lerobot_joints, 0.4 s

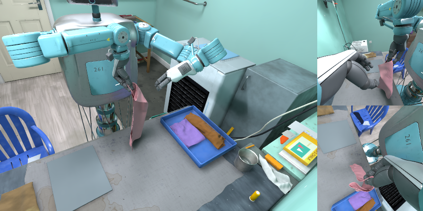R joints 113 14 -87 112 108 -84 -107, 358 18 368, 55 34 -76, -72 -26 -64, 0, tips 12 40 125, 23 47 125, 2 50 126. L joints 82 26 -44 70 112 -105 -10, 455 117 425, -55 -15 -82, -27 96 0, 40, tips 15 -19 124, 21 -74 125, 4 -74 125. Torso joints 377. Base. Camera 945 -253 814, -62 46 -64, 53 84 9
{"right_j1.pos": 112.8, "right_j2.pos": 14.4, "right_j3.pos": -86.7, "right_j4.pos": 111.7, "right_j5.pos": 108.2, "right_j6.pos": -83.8, "right_j7.pos": -106.6, "right_grip.pos": 0, "right_thumb_x.pos": 12.1, "right_thumb_y.pos": 40.5, "right_thumb_z.pos": 124.6, "right_index_x.pos": 22.9, "right_index_y.pos": 47.4, "right_index_z.pos": 124.7, "right_middle_x.pos": 1.5, "right_middle_y.pos": 49.6, "right_middle_z.pos": 126.5, "left_j1.pos": 82.3, "left_j2.pos": 25.8, "left_j3.pos": -43.7, "left_j4.pos": 69.6, "left_j5.pos": 112.0, "left_j6.pos": -104.5, "left_j7.pos": -9.7, "left_grip.pos": 42, "left_thumb_x.pos": 15.2, "left_thumb_y.pos": -19.1, "left_thumb_z.pos": 124.0, "left_index_x.pos": 21.2, "left_index_y.pos": -74.2, "left_index_z.pos": 125.4, "left_middle_x.pos": 4.2, "left_middle_y.pos": -74.2, "left_middle_z.pos": 125.2, "t1.pos": 376.9, "forward.pos": 0.0, "left.pos": 0.0, "turn_left.pos": 0.0}

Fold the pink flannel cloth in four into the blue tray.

{"right_j1.pos": 111.9, "right_j2.pos": 15.2, "right_j3.pos": -85.6, "right_j4.pos": 112.5, "right_j5.pos": 107.8, "right_j6.pos": -84.3, "right_j7.pos": -112.1, "right_grip.pos": 0, "right_thumb_x.pos": 17.5, "right_thumb_y.pos": 65.3, "right_thumb_z.pos": 113.9, "right_index_x.pos": 18.6, "right_index_y.pos": 32.5, "right_index_z.pos": 117.7, "right_middle_x.pos": 4.8, "right_middle_y.pos": 38.7, "right_middle_z.pos": 120.7, "left_j1.pos": 82.9, "left_j2.pos": 24.7, "left_j3.pos": -45.5, "left_j4.pos": 68.9, "left_j5.pos": 110.7, "left_j6.pos": -104.7, "left_j7.pos": -6.7, "left_grip.pos": 48, "left_thumb_x.pos": 15.2, "left_thumb_y.pos": -16.1, "left_thumb_z.pos": 124.0, "left_index_x.pos": 21.2, "left_index_y.pos": -77.2, "left_index_z.pos": 125.4, "left_middle_x.pos": 4.2, "left_middle_y.pos": -77.2, "left_middle_z.pos": 125.1, "t1.pos": 376.9, "forward.pos": 0.0, "left.pos": 0.0, "turn_left.pos": 0.0}
